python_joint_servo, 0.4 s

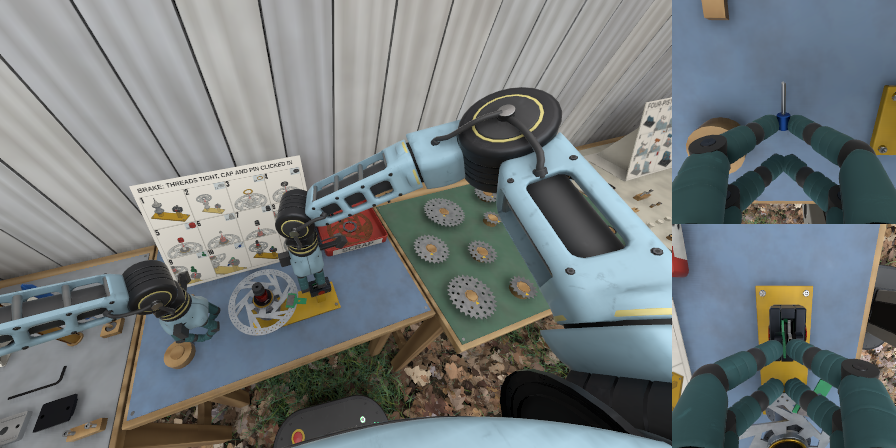R joints 105 11 -122 98 -76 61 71, 410 -13 884, -4 -2 -100, -99 -12 4, 2, tips 18 -8 130, 19 9 130, -19 8 130, -19 -8 130. L joints 93 62 -124 120 -107 62 -22, 372 251 814, 0 0 -100, 11 -99 0, 5, tips 19 10 131, 19 -11 131, -19 -5 130, -19 5 130. Torso joints 706. Base. Camera 130 -15 1403, 64 -14 -76, -21 -98 0
right.servo_j([1.837, 0.196, -2.129, 1.712, -1.318, 1.073, 1.242])
right.gripper.move(0.002)
right.move_thumb(0.018, -0.008, 0.130)
right.move_index(0.019, 0.009, 0.130)
right.move_middle(-0.019, 0.008, 0.130)
right.move_ring(-0.019, -0.008, 0.130)
left.servo_j([1.616, 1.090, -2.171, 2.094, -1.859, 1.081, -0.387])
left.gripper.move(0.005)
left.move_thumb(0.019, 0.010, 0.131)
left.move_index(0.019, -0.011, 0.131)
left.move_middle(-0.019, -0.005, 0.130)
left.move_ring(-0.019, 0.005, 0.130)
torso.move(0.706)
base.move(0.000, 0.000, 0.000)

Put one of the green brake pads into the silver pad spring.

right.servo_j([1.894, 0.248, -2.117, 1.816, -1.366, 1.036, 1.246])
right.gripper.move(0.018)
right.move_thumb(0.018, -0.017, 0.131)
right.move_index(0.019, 0.017, 0.131)
right.move_middle(-0.019, 0.017, 0.131)
right.move_ring(-0.019, -0.016, 0.131)
left.servo_j([1.617, 1.091, -2.171, 2.095, -1.860, 1.081, -0.386])
left.gripper.move(0.000)
left.move_thumb(0.019, -0.005, 0.124)
left.move_index(0.017, 0.015, 0.116)
left.move_middle(-0.019, 0.014, 0.119)
left.move_ring(-0.019, -0.013, 0.119)
